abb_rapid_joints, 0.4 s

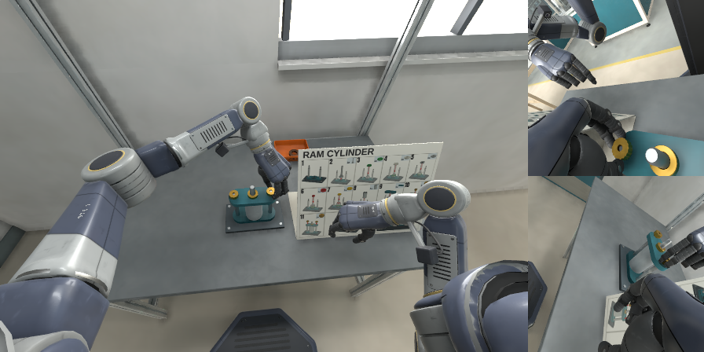R joints 91 28 -67 121 72 -112 -55, 312 -241 132, 0 0 -100, 34 94 0, 27, tips 15 18 124, 15 76 125, 6 44 74, -10 40 66, -22 39 60. L joints 2 79 -80 51 113 -91 -91, 466 -62 152, 0 -1 -100, 76 65 0, 18, tips 6 -30 123, 24 -66 126, 5 -61 124, -10 -43 56, -22 -42 51. Torso joints 592. Base. Head -5 50. Camera 111 -9 648, 64 -5 -77, -9 -100 0
T_ROB_R: MoveAbsJ [91.1,27.6,-66.9,121.4,71.6,-112.0,-55.2], vmax, fine, tool0;
T_ROB_R: g_MoveTo 27.3;
T_ROB_R: Set_thumb [14.8,17.7,124.1];
T_ROB_R: Set_index [14.6,76.3,125.2];
T_ROB_R: Set_middle [6.4,43.7,73.9];
T_ROB_R: Set_ring [-10.2,40.4,66.2];
T_ROB_R: Set_little [-21.8,39.3,59.9];
T_ROB_L: MoveAbsJ [2.2,79.1,-80.3,51.5,112.7,-90.7,-91.2], vmax, fine, tool0;
T_ROB_L: g_MoveTo 18.1;
T_ROB_L: Set_thumb [5.8,-30.1,123.1];
T_ROB_L: Set_index [24.1,-65.6,126.0];
T_ROB_L: Set_middle [5.3,-60.9,124.2];
T_ROB_L: Set_ring [-10.0,-42.9,55.8];
T_ROB_L: Set_little [-22.0,-42.1,50.5];
Set_torso [591.5];
Set_base [0.0,0.0,0.0];
Set_head [-4.9,49.9];

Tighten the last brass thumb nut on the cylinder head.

T_ROB_R: MoveAbsJ [91.0,27.7,-66.9,121.2,71.6,-111.9,-55.4], vmax, fine, tool0;
T_ROB_R: g_MoveTo 26.9;
T_ROB_R: Set_thumb [14.9,17.6,124.1];
T_ROB_R: Set_index [14.5,76.4,125.2];
T_ROB_R: Set_middle [6.4,43.8,73.6];
T_ROB_R: Set_little [-21.3,38.6,59.7];
T_ROB_L: MoveAbsJ [2.2,79.1,-80.4,51.4,112.4,-91.0,-90.9], vmax, fine, tool0;
T_ROB_L: g_MoveTo 40.1;
T_ROB_L: Set_thumb [13.8,-19.0,123.7];
T_ROB_L: Set_index [24.0,-73.4,124.9];
T_ROB_L: Set_middle [6.1,-75.2,124.5];
T_ROB_L: Set_ring [-10.0,-40.2,60.6];
T_ROB_L: Set_little [-21.5,-39.9,54.1];
